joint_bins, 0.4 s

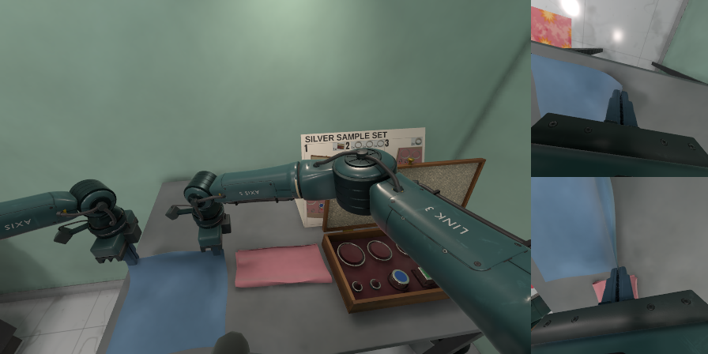R joints 83 -3 -105 67 -91 73 -20, 472 70 69, 1 0 -100, 100 2 1, 2. L joints 83 53 -103 95 -96 72 -46, 471 281 70, 0 0 -100, 100 1 0, 2. Torso joints 427. Base. Head -8 37. Camera 115 -12 569, 79 -11 -61, -13 -99 0

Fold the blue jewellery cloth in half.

145 141 120 204 124 123 189 12 138 166 120 199 114 134 161 0 130 128 128 128 128 128
